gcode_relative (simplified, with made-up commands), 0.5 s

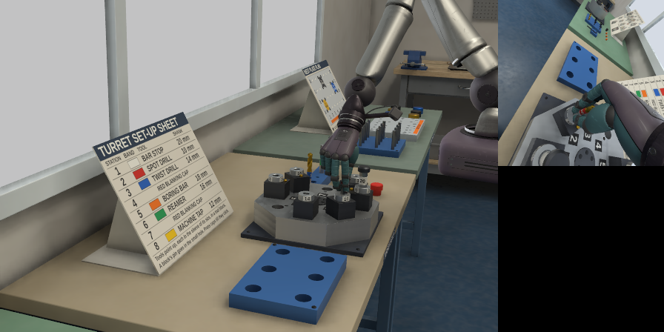R 326 294 142, -1 -1 -100, 0 100 -1, 0, tips 15 38 124, 24 52 126, 6 52 124, -10 42 59, -22 40 53. Base. Camera -185 1636 590, 48 -83 -27, -86 -50 2

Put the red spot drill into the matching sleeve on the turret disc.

G91 G1 X0.4 Y0.3 Z-0.8
